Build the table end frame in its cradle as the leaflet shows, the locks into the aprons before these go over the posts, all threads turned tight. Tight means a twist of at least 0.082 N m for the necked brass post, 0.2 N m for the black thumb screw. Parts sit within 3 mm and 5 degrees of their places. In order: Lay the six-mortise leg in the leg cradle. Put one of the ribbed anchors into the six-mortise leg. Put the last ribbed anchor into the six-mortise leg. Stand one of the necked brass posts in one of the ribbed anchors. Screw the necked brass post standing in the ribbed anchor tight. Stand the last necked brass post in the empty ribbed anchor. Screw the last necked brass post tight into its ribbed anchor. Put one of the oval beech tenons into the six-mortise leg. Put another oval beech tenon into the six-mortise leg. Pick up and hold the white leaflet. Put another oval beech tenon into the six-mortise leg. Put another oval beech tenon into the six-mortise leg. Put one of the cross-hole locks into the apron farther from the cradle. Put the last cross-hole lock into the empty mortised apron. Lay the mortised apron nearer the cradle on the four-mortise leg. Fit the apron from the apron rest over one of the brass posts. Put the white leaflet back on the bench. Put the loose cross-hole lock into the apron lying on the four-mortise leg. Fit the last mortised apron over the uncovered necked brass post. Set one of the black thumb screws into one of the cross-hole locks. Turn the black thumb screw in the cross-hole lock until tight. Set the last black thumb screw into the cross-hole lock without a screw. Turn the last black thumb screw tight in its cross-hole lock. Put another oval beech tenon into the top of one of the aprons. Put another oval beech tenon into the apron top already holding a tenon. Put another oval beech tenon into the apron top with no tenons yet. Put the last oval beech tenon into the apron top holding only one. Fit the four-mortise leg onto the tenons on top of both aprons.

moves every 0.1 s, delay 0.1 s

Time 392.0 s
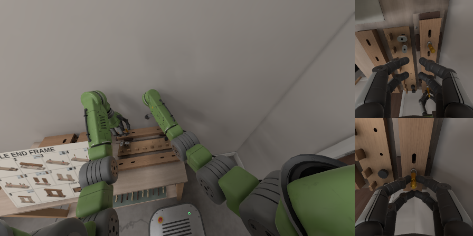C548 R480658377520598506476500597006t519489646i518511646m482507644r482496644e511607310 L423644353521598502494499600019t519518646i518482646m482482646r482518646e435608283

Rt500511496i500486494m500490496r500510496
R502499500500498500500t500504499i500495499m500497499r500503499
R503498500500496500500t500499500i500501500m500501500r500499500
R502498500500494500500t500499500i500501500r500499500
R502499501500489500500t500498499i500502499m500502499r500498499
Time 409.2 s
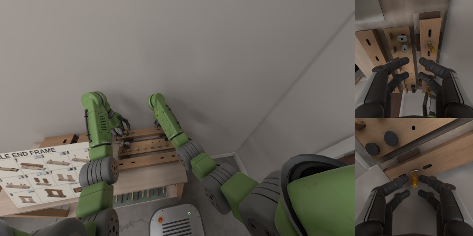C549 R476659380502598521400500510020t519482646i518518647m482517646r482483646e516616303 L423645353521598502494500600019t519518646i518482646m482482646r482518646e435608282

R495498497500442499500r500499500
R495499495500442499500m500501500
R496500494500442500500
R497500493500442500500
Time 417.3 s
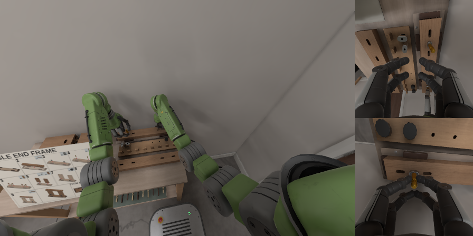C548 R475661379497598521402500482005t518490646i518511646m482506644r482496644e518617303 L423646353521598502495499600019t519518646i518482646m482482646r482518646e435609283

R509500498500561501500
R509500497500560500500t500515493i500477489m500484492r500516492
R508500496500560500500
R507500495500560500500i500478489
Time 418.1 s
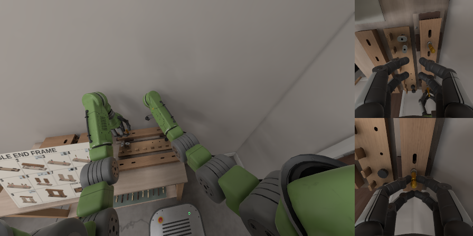C548 R480661377520598506475500597006t519490646i518511646m482506644r482496644e511609309 L423646353521598502494499600019t519518646i518482646m482482646r482518646e435609283

Rt500514493r500514493
R504500500500499500500t500507497i500489496m500493497r500507497
R504499501500498500500t499500500i500499500m500499500r500500501
R503499501500495500500t500499500i500501500m500501500r500499500
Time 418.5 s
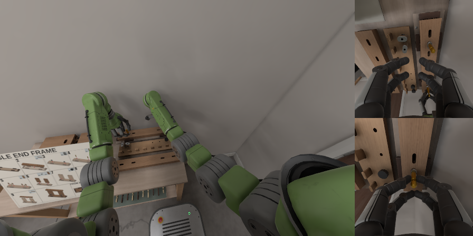C548 R480661377520598506476500597007t519489647i518511646m482507644r482495644e511609309 L423646353521598502494500600019t519518646i518482646m482482646r482518646e435609283

R503499501500493500500t500499500i500502500m500501500r500499500
R501499501500481500500t500499499i500502499m500502499r500498499
R499499502500462500500t500498500i500503500m500502500r500498500
R497499503500447500500t500495500i500505501m500507501r500492501
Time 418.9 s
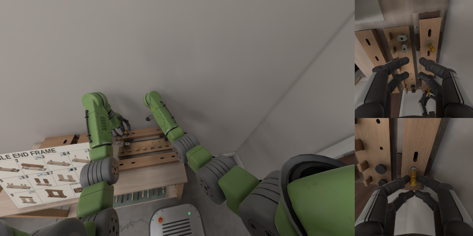C549 R480661377519598509457500590011t519486647i518513646m482509644r482493644e511610308 L423646352521598502494500600019t519518646i518482646m482482646r482518646e435609282

R496499503500442500500m500508502r500491502
R495499502500442500500r500491502
R494499501501442500500i500502500m500504501
R494499500501442500500m500503501
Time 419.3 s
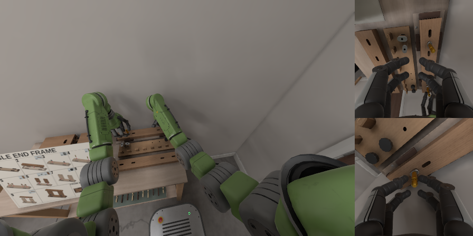C549 R477660379506598520405500530020t519482647i518517647m482516646r482484646e515615304 L423646353521598502494500600019t519518646i518482646m482482646r482518646e435609282

R494500499500442499500
R494500498500442499500r500499500
R495499496500441500500r500499500
R495499494500441500500
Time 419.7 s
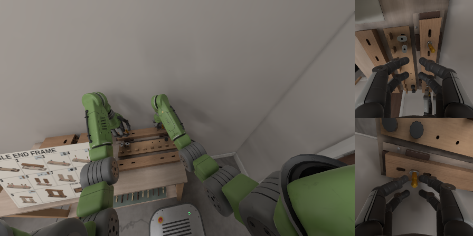C549 R474661379490598519413501450021t519481647i518518647m482518647r482482647e518617303 L423646353521598502494500600019t519518646i518482646m482482646r482518646e435609282

R497499493500442500500
R497499493500442500500
R499499493500442500500
R500499493500454500500
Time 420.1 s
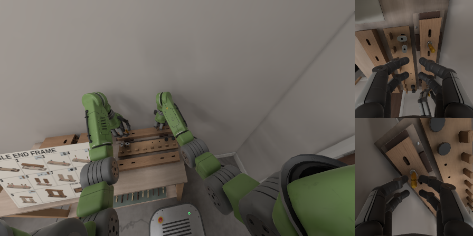C549 R472660376480598505479501402021t519481647i518518647m482518647r482482647e520615305 L423646353521598502494499600019t519518646i518482646m482482646r482518646e435609282

R500498496500476500500
R501499498
hold
hold
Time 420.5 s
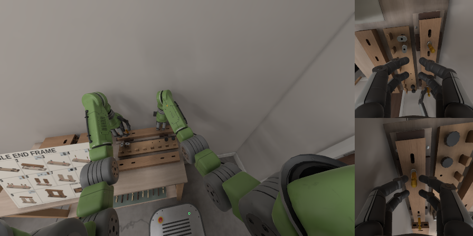C549 R472660375480598498510501401021t519481647i518518647m482518647r482482647e520611308 L423646352521598502494500600019t519518646i518482646m482482646r482518646e435609282

hold
Rt500504500i500497500m500497500r500503500
Rt500506500i500495500m500495500r500505500
R501500498i500495500m500495500r500505500
Rt500506500i500495500m500494500r500505500
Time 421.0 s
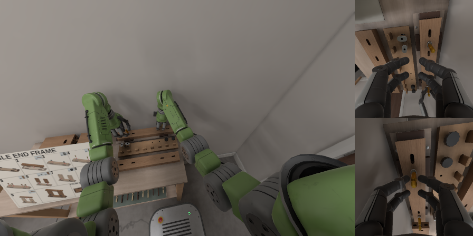C549 R472660375480598499510501400014t519486647i518515647m482515647r482485647e520611308 L423646352521598502494500600019t519518646i518482646m482482646r482518646e435609282

Rt500502500i500497500m500497500r500503500
R501499499t500508497i500490496m500490496r500510496
Rt500515492i500480490m500481490r500520490
Rt500518490i500476486m500477487r500523487
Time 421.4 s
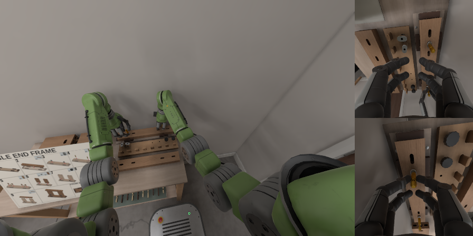C549 R472661375480598499510501400007t519488647i518512646m482508645r482492645e520611308 L423646352521598502494500600019t519518646i518482646m482482646r482518646e435609282

R501499499500504501500t500516492i500478489m500483491r500516491
R502499502500524501500t500518491i500475487m500481490r500519490
R502500504500545500500t500520490i500472485m500478488r500521488
R504500505500557500500
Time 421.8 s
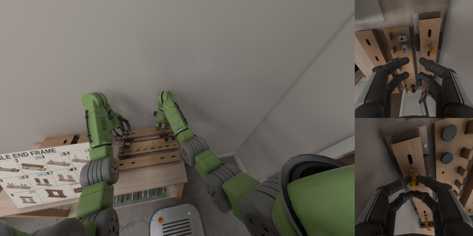C549 R472661376479598503488500401005t519490646i518511646m482505643r482495643e521613307 L423646352521598502494500600019t519518646i518482646m482482646r482518646e435609282

R505500505500560500500
R507500505500560500500i500473485m500479488
R508500504500560500500t500519491i500473486m500480489r500520489
R508500502500560500500
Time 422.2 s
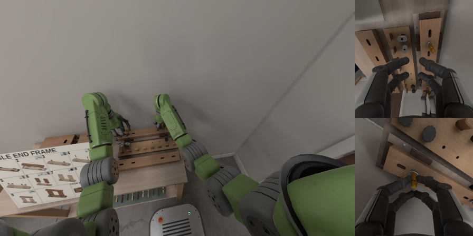C549 R474661379488598517418500443005t519490646i518511646m482505644r482495643e520617303 L423646353521598502494500600019t519518646i518482646m482482646r482518646e435609282

R509500501500560501500t500517492i500474487m500481490r500519490
R509500500500560501500i500475487m500482490r500518490
R509500499500560500500t500516492i500476488m500483491r500517491
R509500497500560500500t500515493i500477489m500484492r500516492
